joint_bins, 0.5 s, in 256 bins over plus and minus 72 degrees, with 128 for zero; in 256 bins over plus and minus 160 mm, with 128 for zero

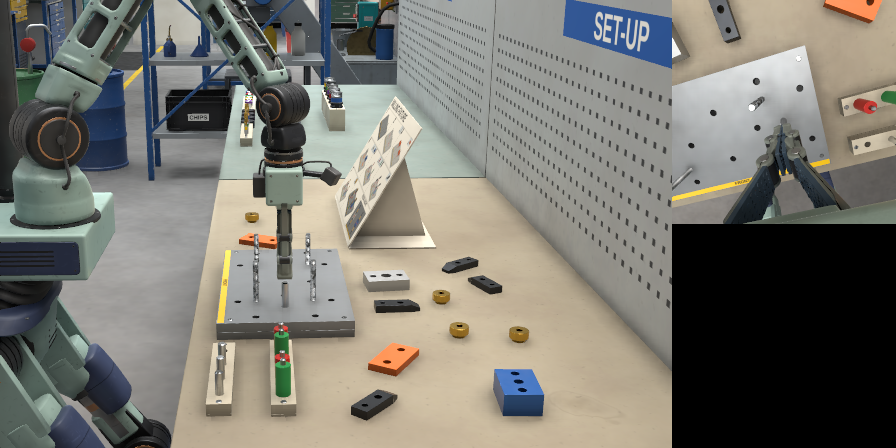R joints -31 30 -48 123 34 42 -39, 423 -64 101, 0 0 -100, 1 -100 0, 0. Torso joints 346. Base. Camera 417 -1542 630, 6 95 -29, 100 -6 1

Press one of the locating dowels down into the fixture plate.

133 132 134 129 133 123 124 0 128 128 128 128
